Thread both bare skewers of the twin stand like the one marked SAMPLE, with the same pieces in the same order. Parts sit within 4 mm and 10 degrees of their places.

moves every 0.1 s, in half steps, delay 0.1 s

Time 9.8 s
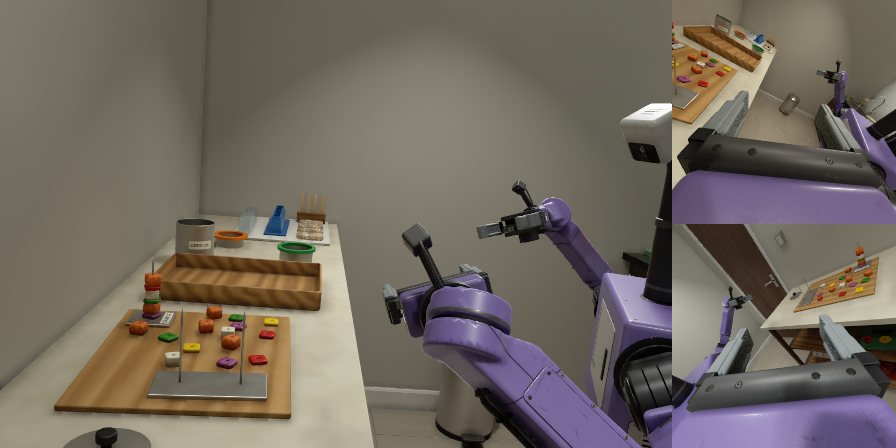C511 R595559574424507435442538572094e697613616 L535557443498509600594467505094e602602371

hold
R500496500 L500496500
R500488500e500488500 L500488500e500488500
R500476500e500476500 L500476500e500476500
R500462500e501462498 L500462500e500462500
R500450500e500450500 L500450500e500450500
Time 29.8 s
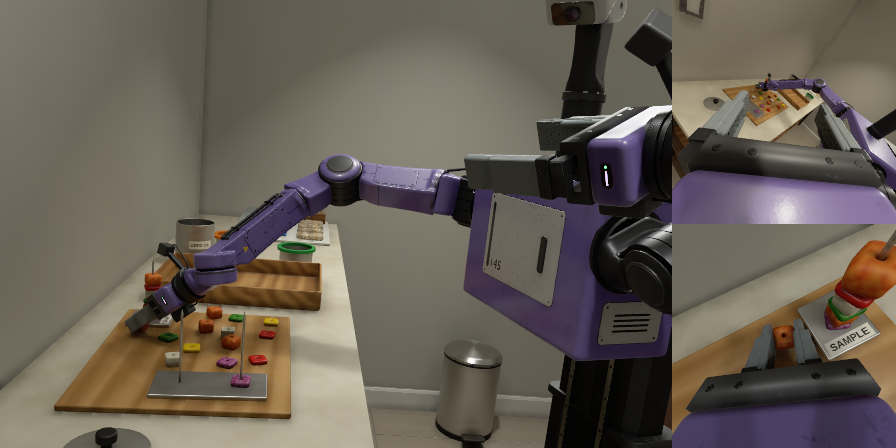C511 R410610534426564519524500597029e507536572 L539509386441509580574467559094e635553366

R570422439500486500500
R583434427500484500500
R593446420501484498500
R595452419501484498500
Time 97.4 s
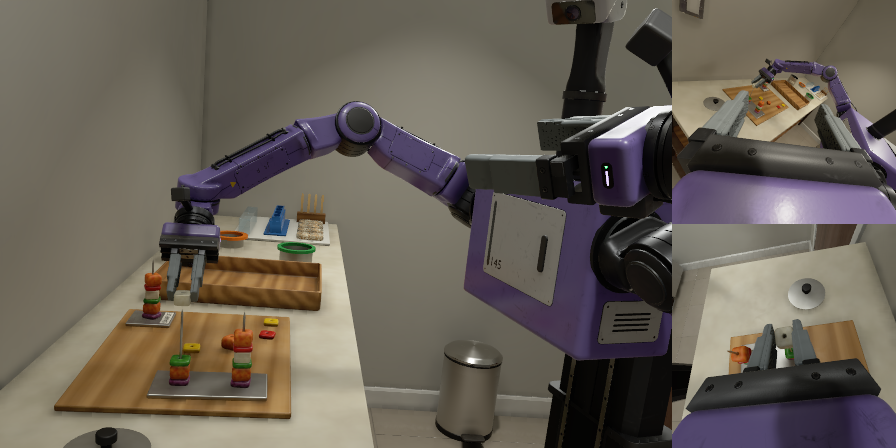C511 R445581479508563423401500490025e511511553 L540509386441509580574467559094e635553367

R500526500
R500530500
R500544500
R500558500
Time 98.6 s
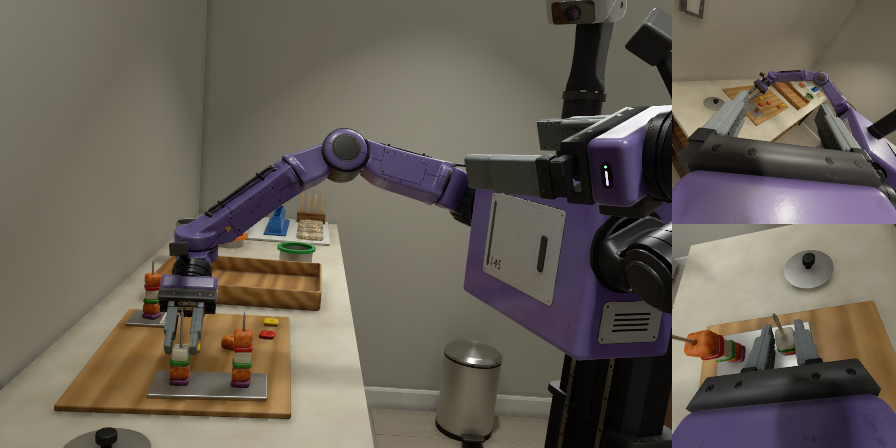C511 R445604479508564423401500490040e506525551 L539509386441509580574467559094e635553367

hold
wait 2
R497486525
R498474551
R508470586500502500500
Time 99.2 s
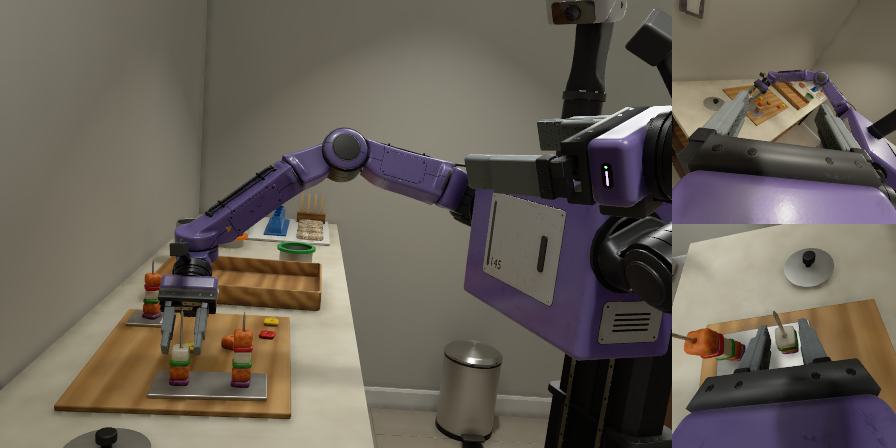C511 R445601484508564423401500490040e506523553 L539509386441509580574467559094e635553367

R525476608500506500500
R546494620503508499500
R559508621503512499503
R568518620503512499500
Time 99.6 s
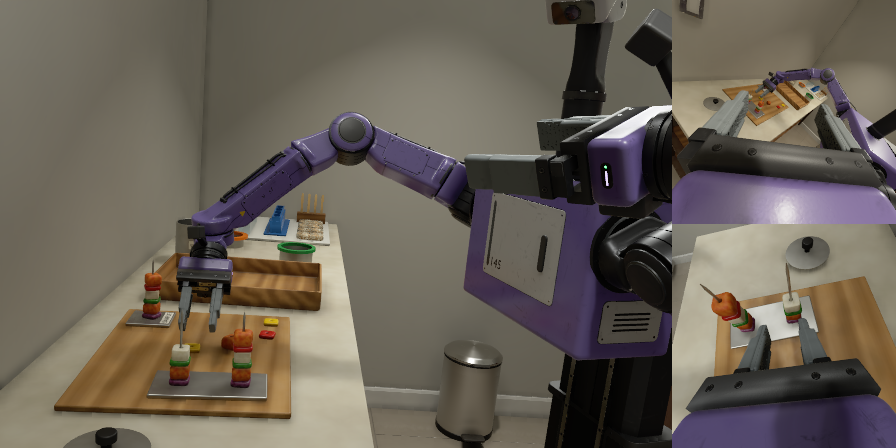C511 R451600501504564424400500494040e511514568 L539509386441509580574467559094e635553367

R570520619503512499500
R572520620503512499500
R572522620503512499504
R572522620503514499500
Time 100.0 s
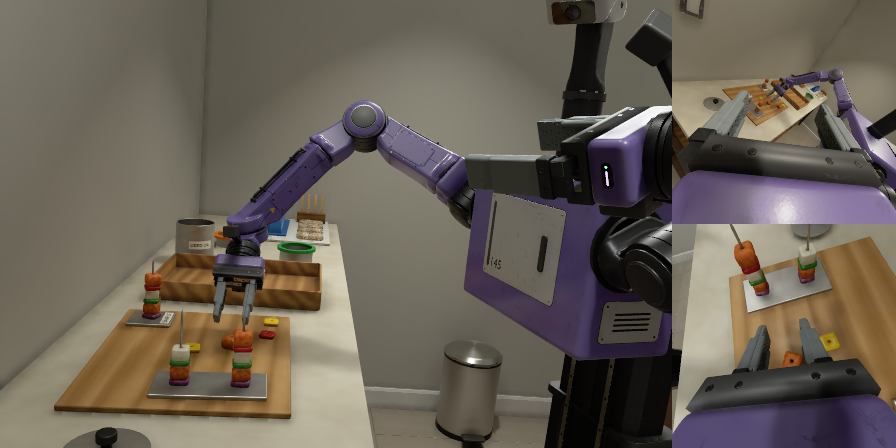C511 R462603521498565424400500502044e520509584 L539509386441509580574467559094e635553367

R570522614503512499500
R559518597503510499500
R546514575503508499500
R528510545
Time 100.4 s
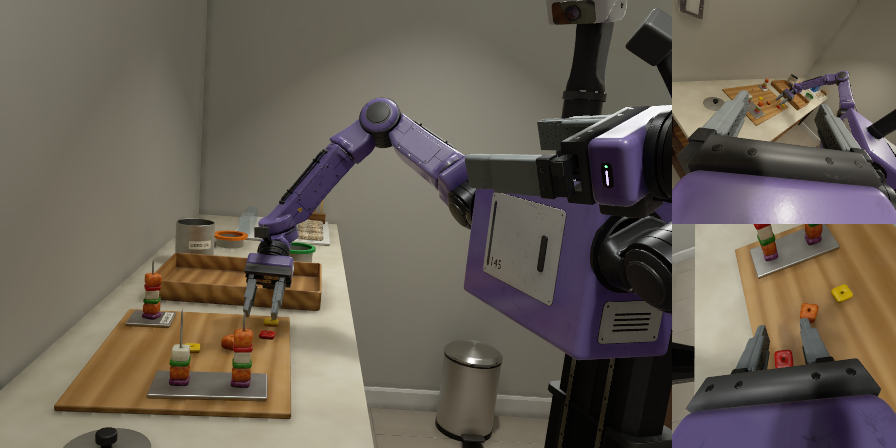C511 R473606538493566425400500509044e529507595 L540509386441509580574467559094e635553367

R513506522
hold
hold
hold
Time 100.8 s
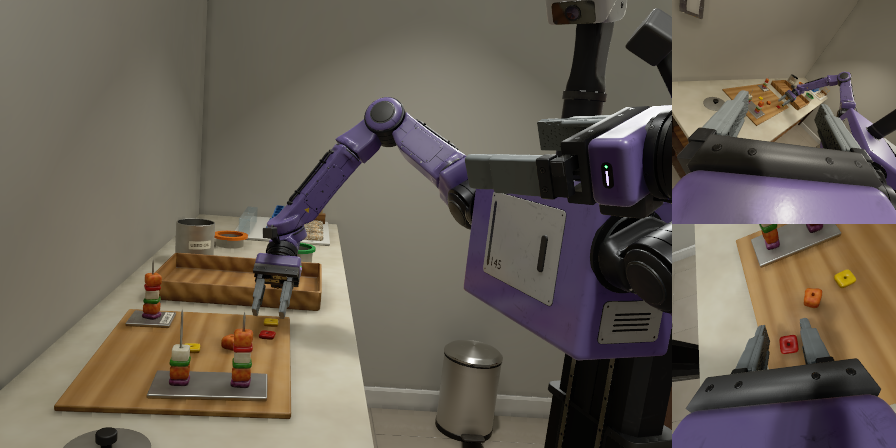C511 R474607541493566426400500510044e531507597 L539509386441509580574467559094e635553367

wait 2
R499522502
R499544502500500500496
R499558502
R500554500500500500496
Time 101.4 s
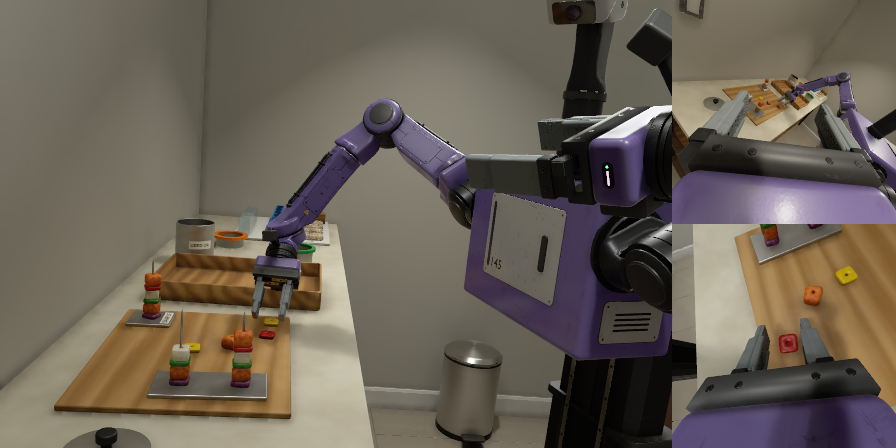C511 R474613541493567426400500510040e528511597 L540509386441509580574467559094e635553367

R500536500
R502518501500502500496
hold
R500500500499500502496
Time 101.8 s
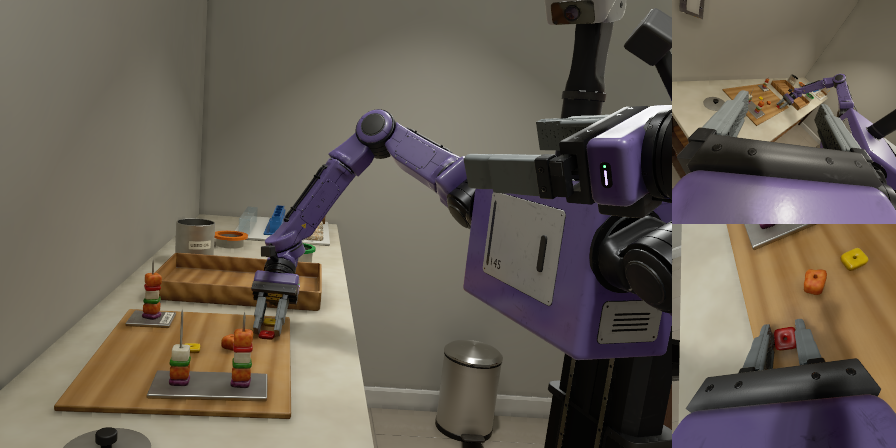C511 R474617541493566426401501510032e527514598 L539509386441510580574467559094e635553367

hold
hold
hold
R500500500500500500496
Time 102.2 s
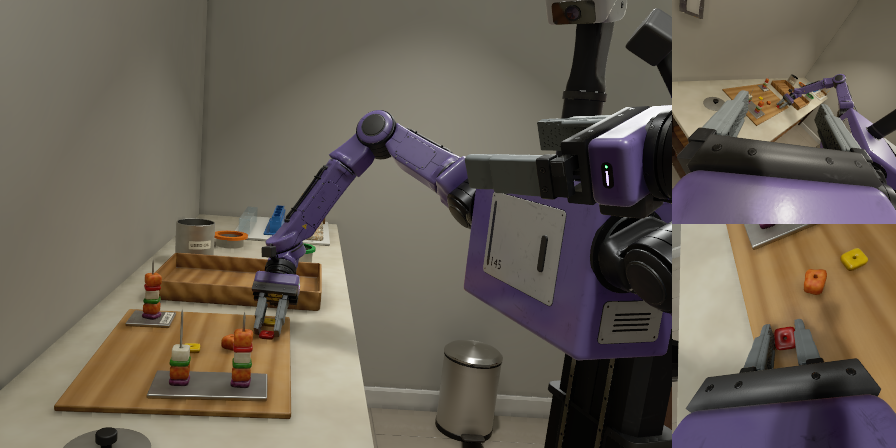C511 R474617541492566425400500510030e527514598 L539509386441509580574467559094e635553367

R500484500
R499458497
R492430482500498500500
R481414454500494500500
R466414425500492500500
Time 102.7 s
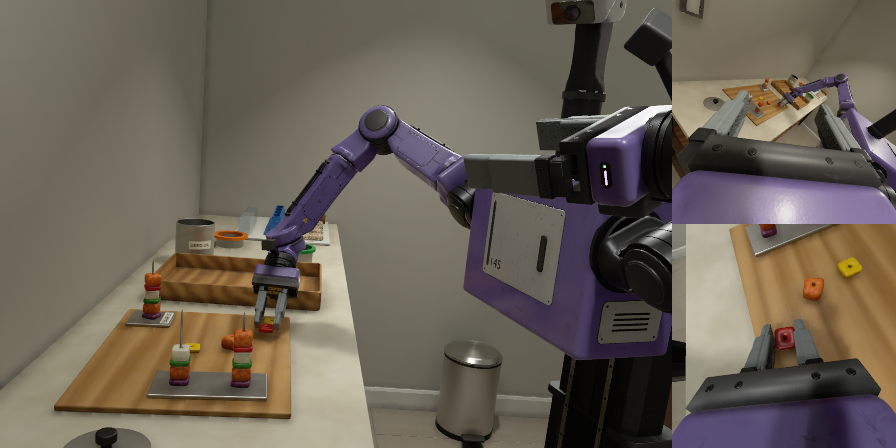C511 R474610540493566425400500510030e529508596 L539509386441509580574467559094e635553367

R456424402501490498500
R448436390501490498500
R445442385500488500500
R445442385499488502500
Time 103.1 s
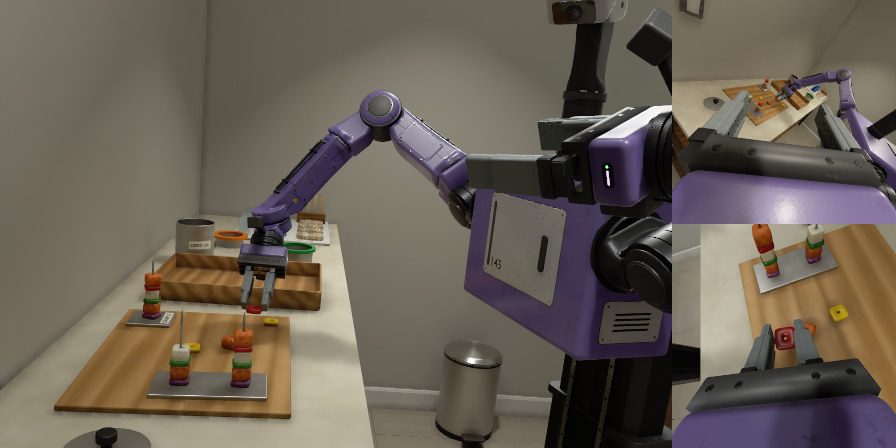C511 R466597524498567426400501504030e524503584 L539509386441509580574467559094e635553367

R445442385499488502500
R445442385499490502500
R445442385498490499500
R445446385498490499500
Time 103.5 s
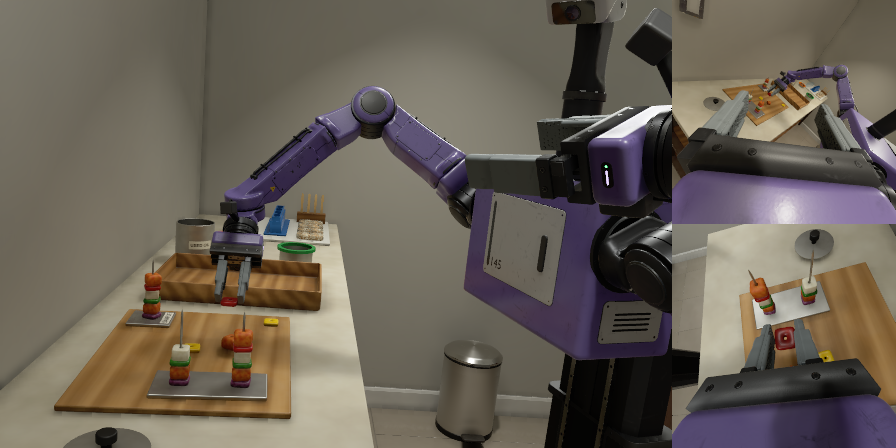C511 R457588504503567426400500497030e518502570 L540509386441510580574467559094e635553367

R445452385498490499500
R449468393499492502500
R457486411499494502500
R470498437499496502500
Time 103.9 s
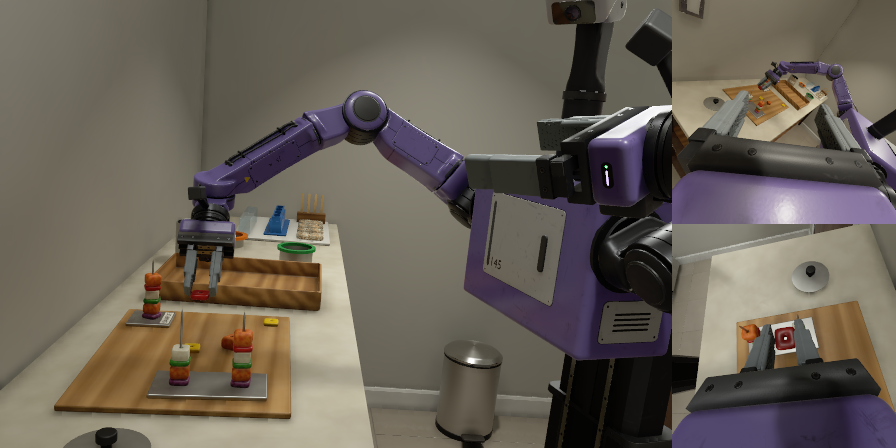C511 R448580485507567426400501491030e512508555 L539509386441510580574467559094e635553367

R484502468
R494502489
hold
hold
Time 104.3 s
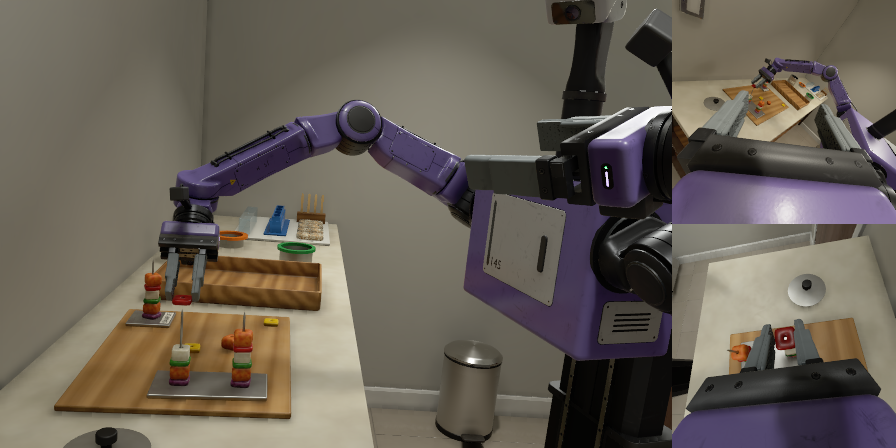C511 R445581479508567426401500489030e511511552 L539509386441509580574467559094e635553367

hold
hold
R499502502
R501506503
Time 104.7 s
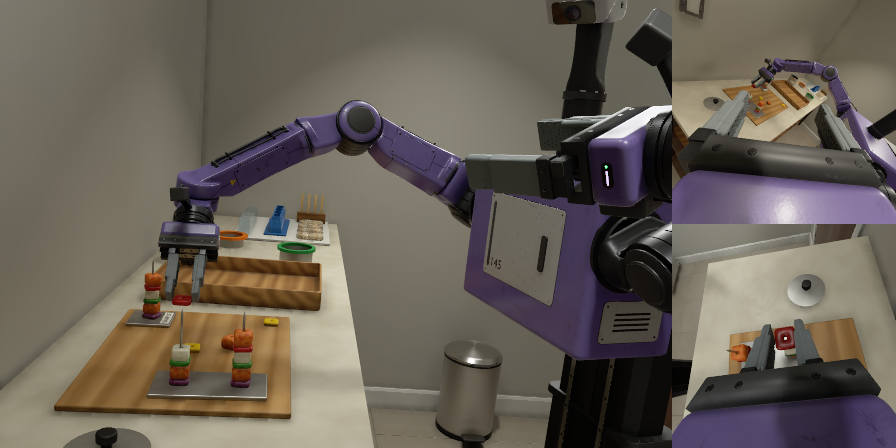C511 R445581479508567426401500489030e511511552 L539509386441509580574467559094e635553367

R501514503
R502522501
R500530500
R500536500
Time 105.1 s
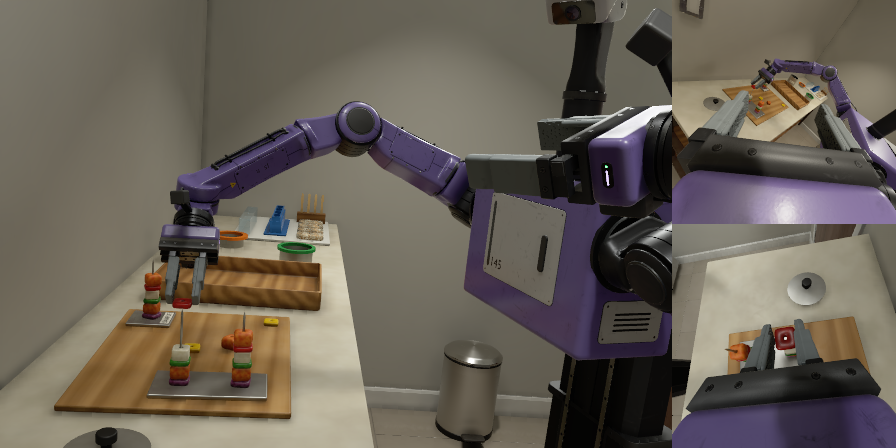C511 R445583479508567426401500489030e510512552 L540509386441509580574467559094e635553367

R499550502
R499566502
R499572502
R500566500
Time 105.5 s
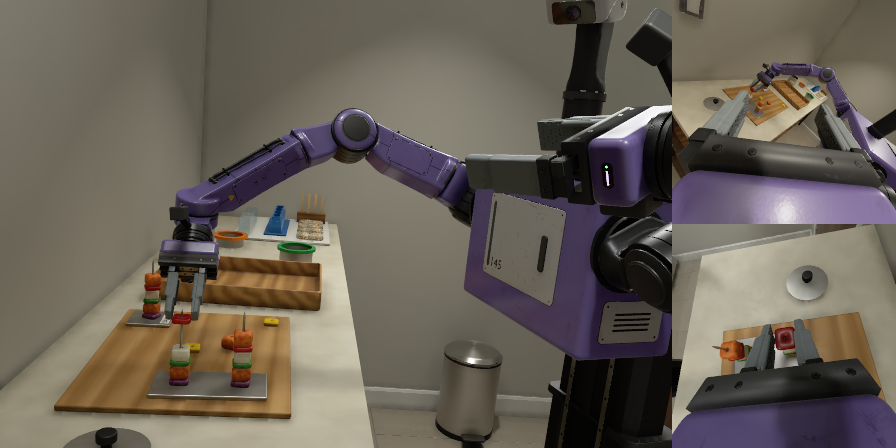C511 R445592479508566426401500489030e508517551 L540509386441509580574467559094e635553367

R500546500
R500526500502500501515
hold
R500502500
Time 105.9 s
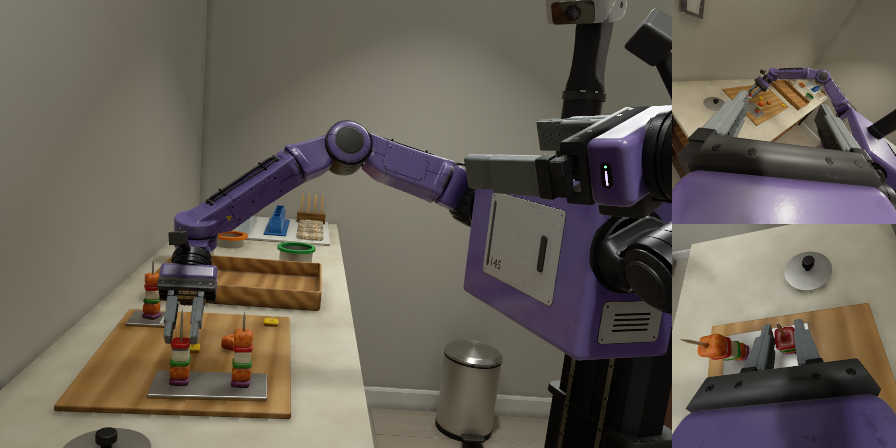C511 R445600479508567426401500489045e507521551 L539509386441509580574467559094e635553367

hold
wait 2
R498492523
R499486549500502500500
R504488581500510500500
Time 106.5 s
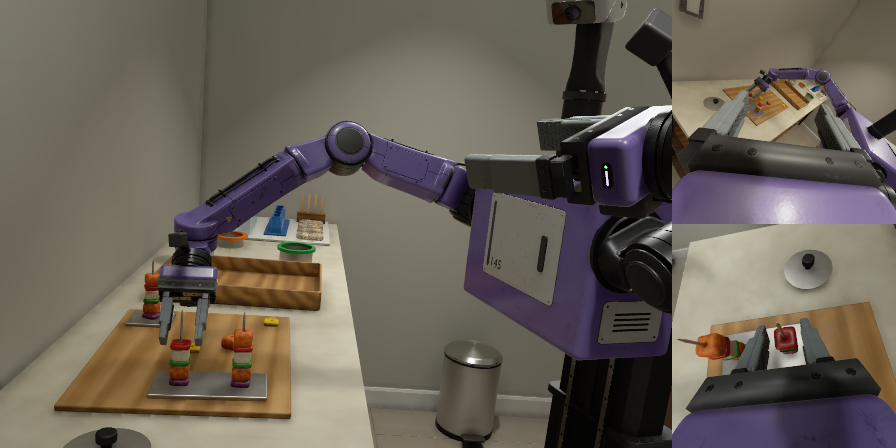C511 R445599481508567426401500489045e507520552 L539509386441509580574467559094e635553367

R515498600498522499500
R524510605498532499500
R533520605498540499500
R538526598498542499500
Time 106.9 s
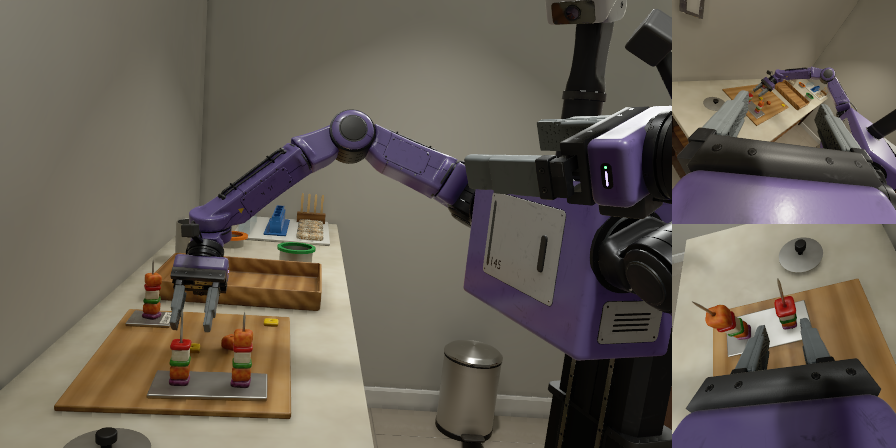C511 R447599497498566425400500502045e512512567 L539509386441509580574467559094e635553367

R540528597500544500500
R539530594500544500500
R538528591500544500500
R534526579498536499500
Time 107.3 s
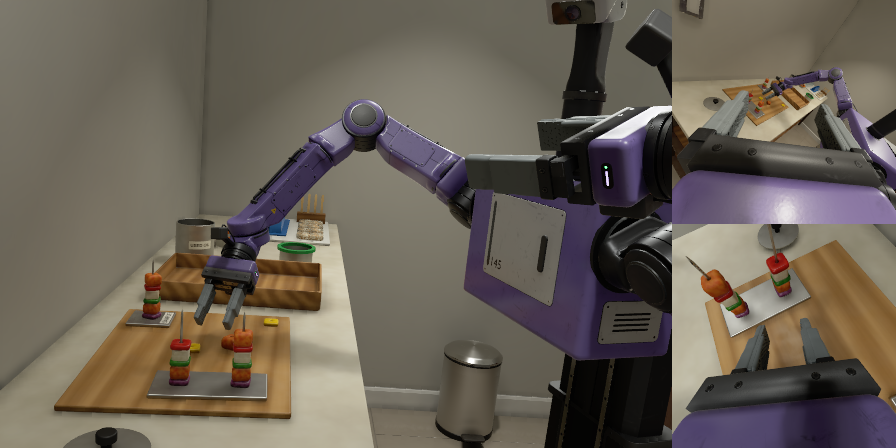C511 R454604513479566428404500528045e520509584 L539509386441509580574467559094e635553367

R526520561498528499500
R516512536
hold
hold
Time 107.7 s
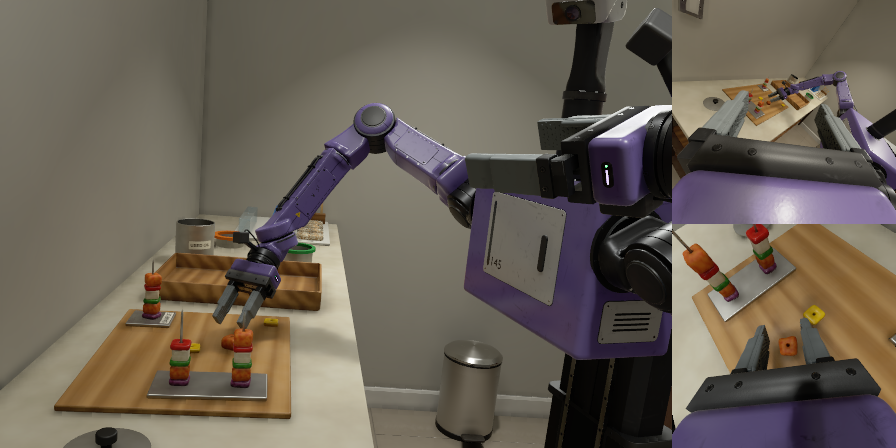C511 R458607523468565431410500543045e525511593 L540509386441509580574467559094e635553367

hold
hold
hold
R500522500
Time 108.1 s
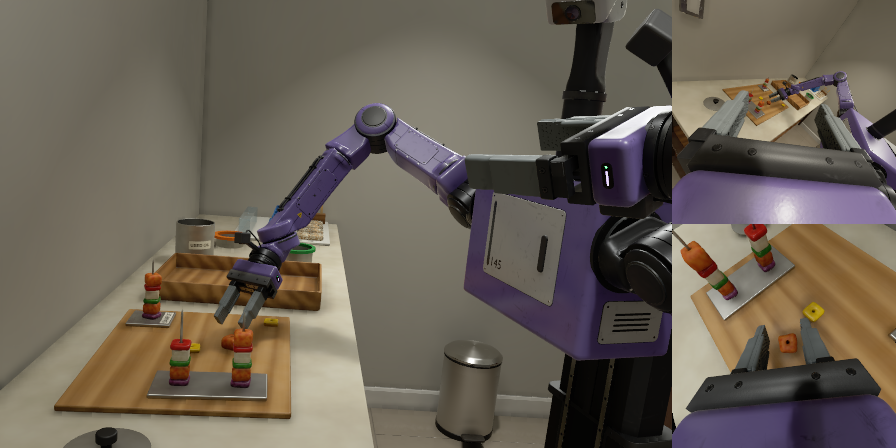C511 R458607523468565431409500543045e525511593 L540509386441509580574467559094e635553367

R500542500500502500496
R500556500
R499552502500502500496
R499534502
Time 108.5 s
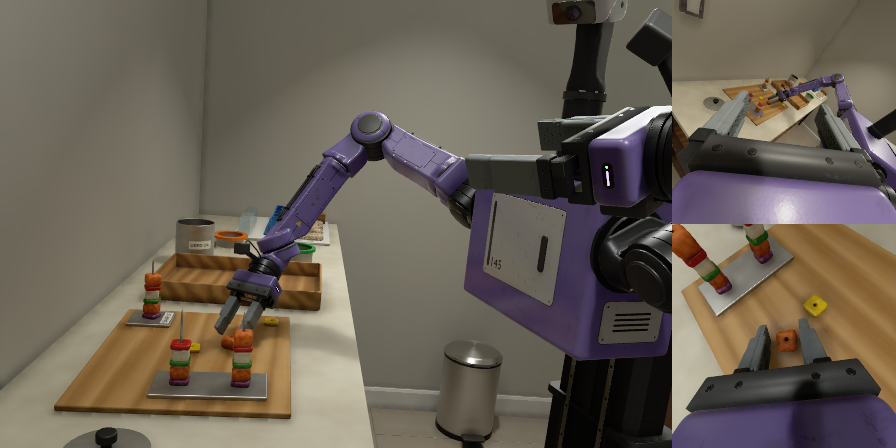C511 R458615523468565432410500543037e522517594 L539509386441510580574467559094e635553367

R502518501500500500496
R500504500
R500500500500500500496
hold
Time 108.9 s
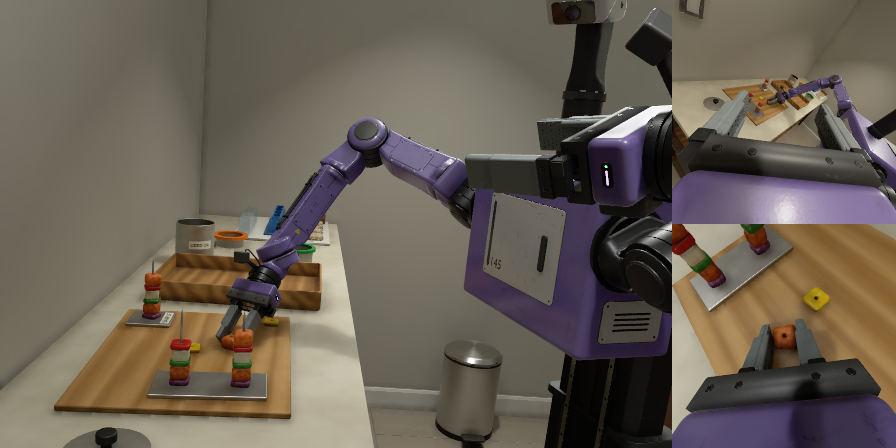C511 R458617523468565432410500543030e522519594 L540509386441509580574467559094e635553367

R500500500500500500496
hold
hold
R500476500500498500506
R500450496500496500500
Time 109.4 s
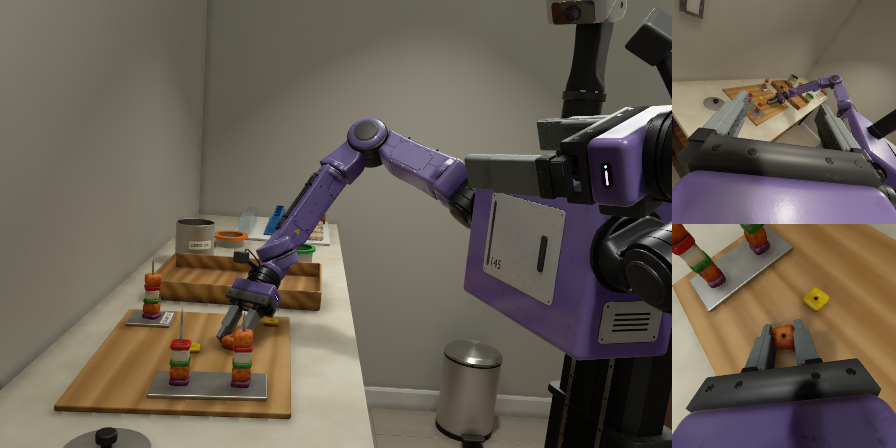C511 R458617523468565432410500543029e522518594 L539509386441509580574467559094e635553367

R495420479500488500500
R490408458500482500500
R481408433502472501500
R475416413500468500500
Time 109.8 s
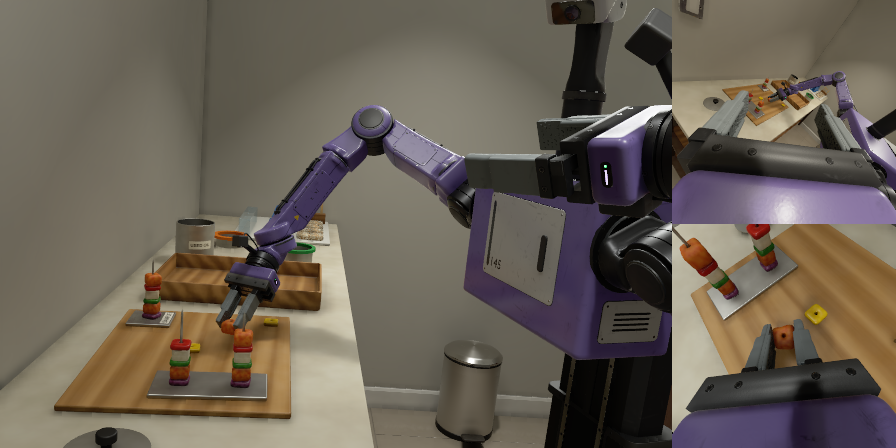C511 R457604519472565429407500537028e523507587 L540509386441509580574467559094e635553367

R472424404500464500500
R472426399500462500500
R473426402500462500500
R474428400500462500500
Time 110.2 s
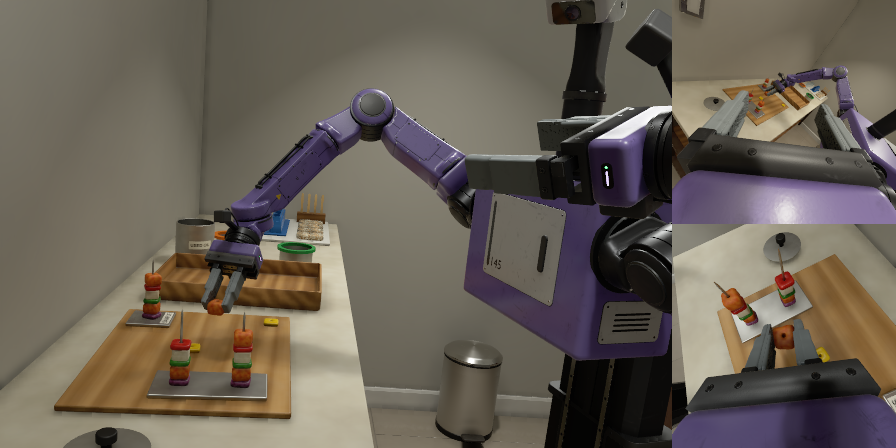C511 R452589501490566425401500514028e518503571 L539509386441510580574467559094e635553367

R472436399500464500500
R470450399498466499500
R472472410498474499500
R478490429497482501500
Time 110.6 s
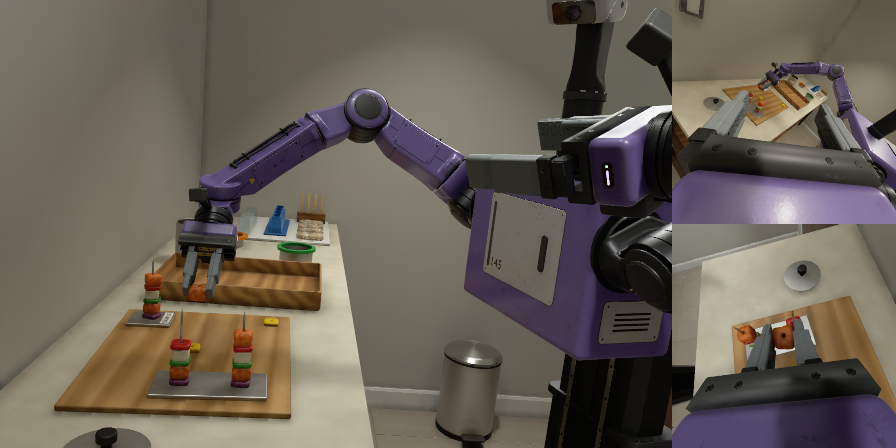C511 R448580486504566425400501495028e513507557 L540509386441509580574467559094e635553367

R488500459
R494500481499496502500
hold
hold
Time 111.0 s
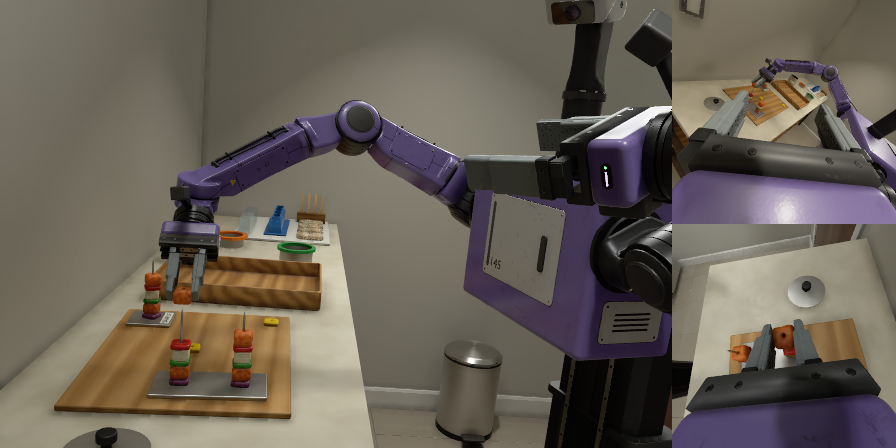C511 R445580479508565425401500489028e511511553 L539509386441509580574467559094e635553367

hold
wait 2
R501500503
R499500504
R499500504
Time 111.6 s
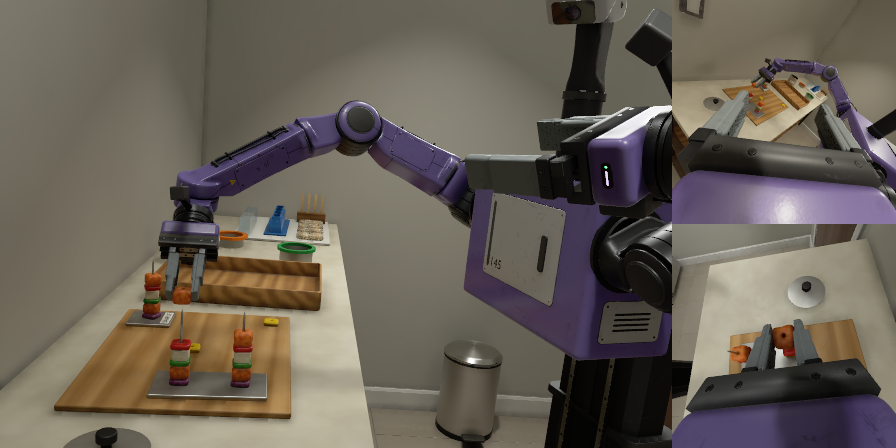C511 R445580479508566425401500489028e511511553 L539509386441509580574467559094e635553367

hold
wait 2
R500502500
R500506500
R500514500
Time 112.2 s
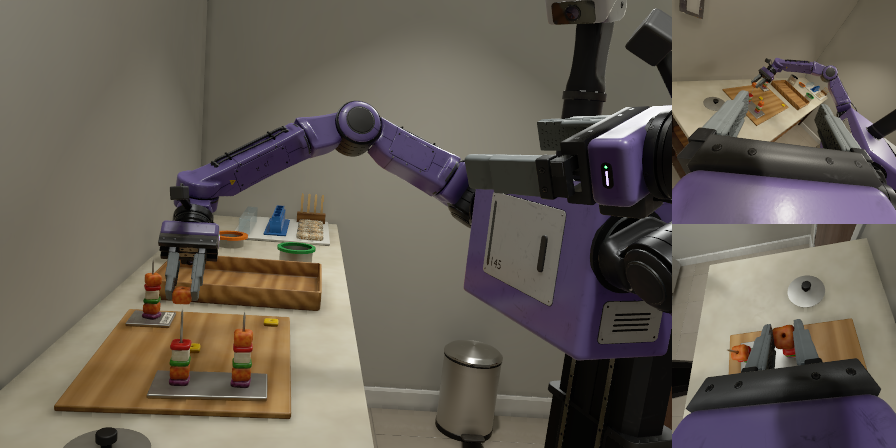C511 R445580479508566425401500489028e511511553 L540509386441509580574467559094e635553367

R500520500
R500526500
R500530500
R500544500
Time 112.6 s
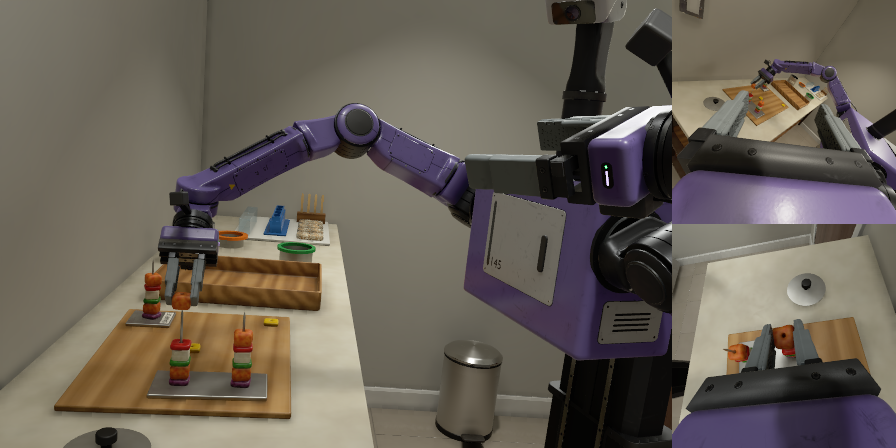C511 R445584479508566425401500489028e510513552 L539509386441509580574467559094e635553367

R500556500
R499564502
R499558502
R499540502
